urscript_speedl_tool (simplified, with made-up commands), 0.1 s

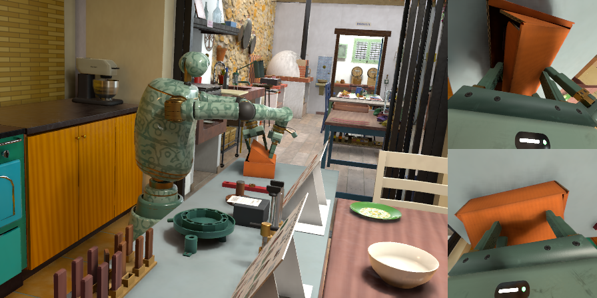R 276 483 2210, -21 98 4, -11 1 -99, 94. L 214 481 2269, 31 93 -18, 93 -34 -14, 78. Base. Camera 1372, 1 21 98, 100 -7 0

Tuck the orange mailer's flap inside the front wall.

right: speedl(in_tool([0.000, 0.000, 0.000, 0.00, 0.00, 0.00]), a=5)
right: rq_move(37)
left: speedl(in_tool([0.000, 0.000, 0.000, 0.00, 0.00, 0.00]), a=5)
left: rq_move(76)
set_base([0.000, 0.000, 0.00])
